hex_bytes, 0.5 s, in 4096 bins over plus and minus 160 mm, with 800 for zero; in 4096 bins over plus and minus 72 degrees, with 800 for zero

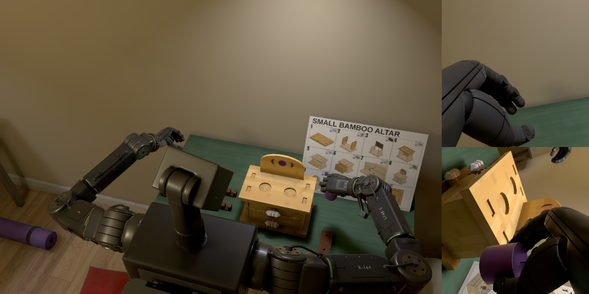R 309 1140 911, 3 86 52, -94 -15 31, 36, tips 13 15 104, 18 63 105, 3 63 105, -11 58 102, -23 60 92. L -211 1078 1112, 60 78 14, -9 25 -96, 22, tips 13 -22 105, 18 -56 106, 4 -56 106, -11 -57 102, -23 -59 92. Base. Camera 1342, -4 70 71, 100 6 0

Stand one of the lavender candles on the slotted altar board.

80AEDE8017FD81F79DBD48008008008008008008008008008008008008008008007FB7FE7FF800800800B9B800800800800800800800800800800800800800800800800800800
